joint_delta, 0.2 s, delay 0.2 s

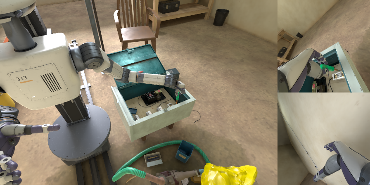R joints 133 21 -128 133 -8 -80 -154, 498 53 923, 46 89 1, 80 -43 41, 96, tips 15 -12 123, 21 106 124, 4 106 125, -13 107 122, -28 104 102. L joints -27 28 57 91 2 -76 56, 136 758 419, -7 5 -100, 21 -98 -7, 12, tips 15 -33 125, 23 -57 125, 6 -61 126, -10 -41 62, -21 -40 56. Torso joints 349. Base. Camera 702 199 1200, -65 27 -71, 41 91 -2

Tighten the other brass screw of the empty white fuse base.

R499500499500498499500500 L697562472332316253773488t499497499i500500500m500503499r500500499l500500499 B500500500
